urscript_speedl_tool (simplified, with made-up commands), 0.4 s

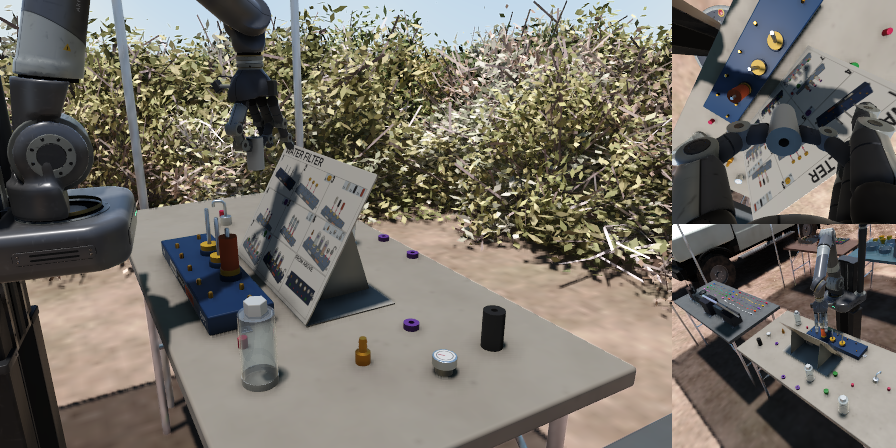R -190 209 1212, 0 100 0, 46 0 89, 30, tips 0 -28 157, 30 102 174, 0 25 160, -30 102 174. Base. Camera 518, -1 31 95, 100 2 0

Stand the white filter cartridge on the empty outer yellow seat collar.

speedl(in_tool([0.172, -0.041, 0.114, 0.02, -0.01, -0.33]), a=5)
rq_move(230)
set_thumb([0.000, 0.000, 0.000])
set_index([0.000, 0.000, 0.000])
set_middle([0.000, 0.000, 0.000])
set_ring([0.000, 0.000, 0.000])
set_base([0.000, 0.000, 0.000])
